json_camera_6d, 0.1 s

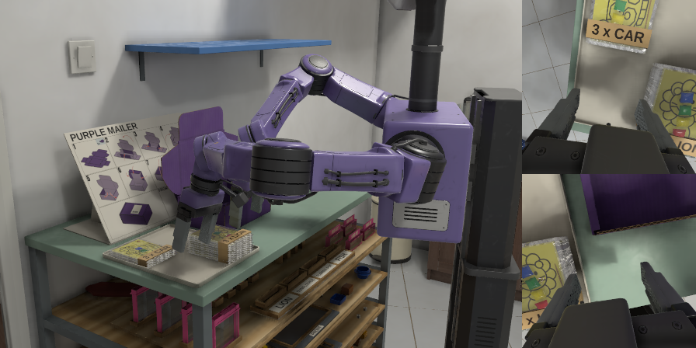R -38 102 1393, -12 88 46, 53 -34 78, 87. L -152 148 1222, -24 93 26, 54 -10 84, 80. Base. Camera 536, 0 -96 -27
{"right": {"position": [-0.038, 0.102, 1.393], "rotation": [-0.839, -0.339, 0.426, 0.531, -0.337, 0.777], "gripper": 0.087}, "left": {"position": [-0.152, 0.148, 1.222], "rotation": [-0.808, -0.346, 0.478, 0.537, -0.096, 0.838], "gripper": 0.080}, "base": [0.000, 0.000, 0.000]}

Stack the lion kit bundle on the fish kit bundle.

{"right": {"position": [-0.041, 0.107, 1.391], "rotation": [-0.839, -0.288, 0.461, 0.530, -0.247, 0.811], "gripper": 0.047}, "left": {"position": [-0.150, 0.152, 1.228], "rotation": [-0.826, -0.284, 0.487, 0.546, -0.187, 0.817], "gripper": 0.040}, "base": [0.000, 0.000, 0.000]}
